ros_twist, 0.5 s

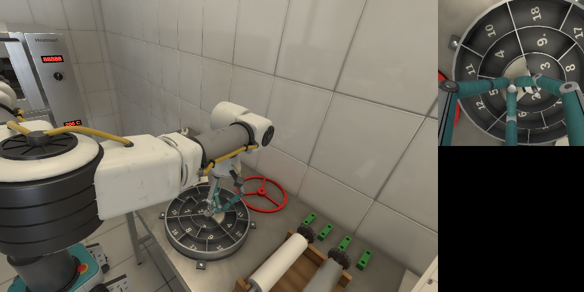R 388 -570 54, 0 1 -100, -50 87 1, 9, tips 0 -9 198, 9 7 199, -10 6 199. Base. Camera 6 -819 543, 70 50 -51, 61 -79 7

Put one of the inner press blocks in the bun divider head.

twist: {linear: {x: 0.009, y: 0.008, z: 0.061}, angular: {x: 0.00, y: 0.00, z: 0.00}}
gripper: {position: 0.016}
thumb: {thumb_x: 0.000, thumb_y: -0.026, thumb_z: 0.007}
index: {index_x: 0.036, index_y: 0.019, index_z: 0.012}
middle: {middle_x: -0.035, middle_y: 0.017, middle_z: 0.010}
cmd_vel: {linear: {x: 0.000, y: 0.000}, angular: {z: 0.000}}
